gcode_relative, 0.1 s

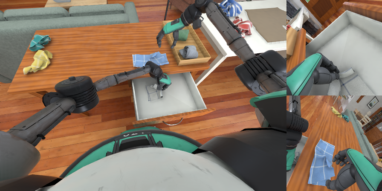R 586 -239 894, 1 -1 -100, 35 94 0, 56, tips 15 11 125, 21 82 125, 4 82 125, -12 83 122, -28 85 109. L 412 -207 697, -1 10 -100, 0 100 10, 0, tips 16 -41 126, 23 -54 127, 4 -51 126, -12 -45 120, -27 -49 109. Base. Head -10 58. Camera 118 -12 1274, 41 -9 -91, -17 -98 2

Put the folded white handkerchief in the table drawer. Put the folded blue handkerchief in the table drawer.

T1 G91 G1 X0.0 Y0.0 Z0.0 A0.0 B0.0 C0.0 S56.4
T2 G91 G1 X-0.2 Y-2.6 Z-1.2 A-0.8 B0.1 C0.0 S0.0
